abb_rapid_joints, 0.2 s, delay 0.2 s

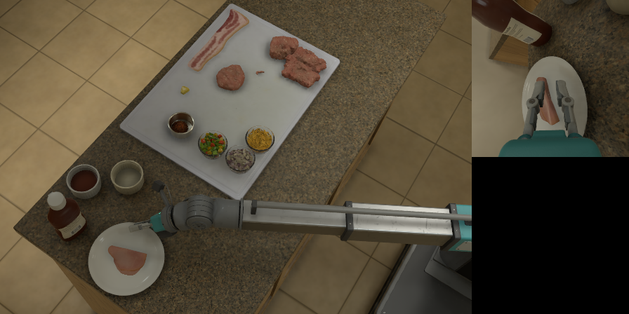R joints 59 237 237 7 -30 -133, 642 -954 63, 50 -70 -50, -71 0 -71, 16. Torso joints 576. Camera 971 -494 1443, -42 -23 -88, -56 83 5
MoveAbsJ [58.8,237.2,237.2,7.2,-30.4,-133.4], vmax, fine, tool0;
g_MoveTo 15.6;
Set_torso [575.9];

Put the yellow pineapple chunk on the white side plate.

MoveAbsJ [58.8,237.5,237.5,7.2,-30.5,-133.4], vmax, fine, tool0;
Set_torso [608.4];
